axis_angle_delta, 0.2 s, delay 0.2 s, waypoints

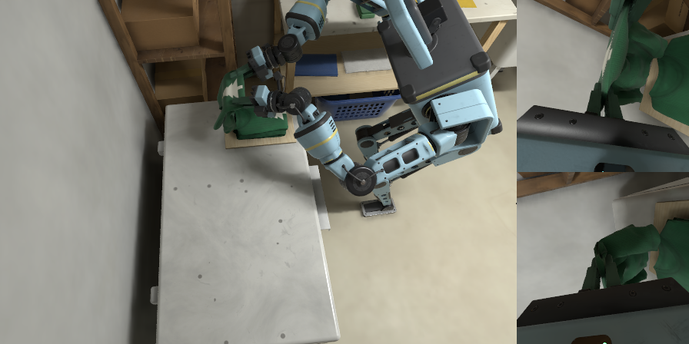R 747 -11 1035, 91 15 -38, -38 0 -92, 11. L 743 103 1039, 87 -34 -35, -37 -1 -93, 8. Base. Camera 712 853 1940, -2 -48 -88, -100 8 -3

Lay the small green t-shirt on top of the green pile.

right position: -2.0 -0.1 -2.3; rotation: -0.10 0.31 -0.95 0.5; gripper: 0.8
left position: -2.0 0.1 -2.2; rotation: 0.31 -0.79 0.52 0.5; gripper: 0.5
base: 0.0 0.1 0.0
